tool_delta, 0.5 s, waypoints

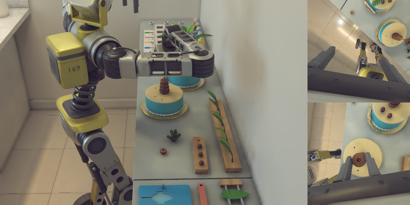R 41 762 1520, -15 88 44, 95 0 32, 32. L -117 566 1732, 0 100 0, 48 0 -88, 110. Base. Camera 1001, -1 54 84, 100 1 0

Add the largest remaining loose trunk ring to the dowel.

R474500551500500500499 L500500500 B500500500
